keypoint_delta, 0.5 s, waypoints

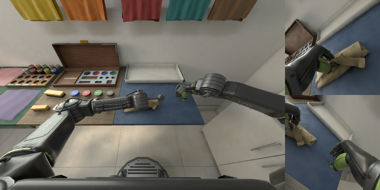R 213 424 349, 0 100 0, -18 0 98, 24, tips 15 27 124, 21 67 125, 4 66 125, -13 67 122, -28 68 109. L -11 497 374, -1 99 12, 13 12 -98, 2, tips 15 -40 122, 21 -57 125, 4 -57 125, -13 -54 122, -28 -56 109. Base. Head 0 49. Camera 1329, 0 75 66, 100 0 0

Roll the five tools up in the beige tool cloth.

R500500500501500495499500504t500501500i500500500m500500500r500500500l501500500 L499478520500500482502504473t501489497i499508497m500504499r500502500l500502500
